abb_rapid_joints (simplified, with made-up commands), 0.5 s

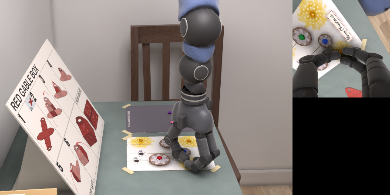R joints -52 137 21 121 -43 5 58, 619 -392 805, 0 0 -100, -8 100 0, 1, tips 0 -14 159, 15 12 161, -15 7 159. Torso joints 640. Base. Camera 1353 212 1426, -63 -66 -42, -73 69 1
MoveAbsJ [-52.0,136.5,21.0,120.9,-43.3,4.6,57.8], v10, fine, tool0;
g_MoveTo 0.5;
Set_thumb [0.0,-13.5,159.5];
Set_index [15.2,11.9,161.5];
Set_middle [-15.2,7.1,159.3];
Set_torso [639.6];
Set_base [0.0,0.0,0.0];

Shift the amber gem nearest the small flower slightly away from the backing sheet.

MoveAbsJ [-52.1,136.5,21.0,120.8,-43.2,4.6,57.7], v10, fine, tool0;
g_MoveTo 7.5;
Set_thumb [0.0,-17.8,159.6];
Set_index [15.2,15.8,161.3];
Set_middle [-15.2,12.0,159.3];
Set_base [-0.1,0.0,0.0];
